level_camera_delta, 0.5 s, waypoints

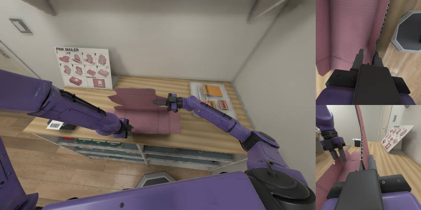R -15 482 402, -100 -1 7, 7 -26 96, 6. L -159 582 261, 21 94 27, 0 28 -96, 30. Base. Head -8 52. Camera 1449, 0 79 61, 100 0 0

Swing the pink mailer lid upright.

R500497543463501501494 L486450481477472487496 B500500500
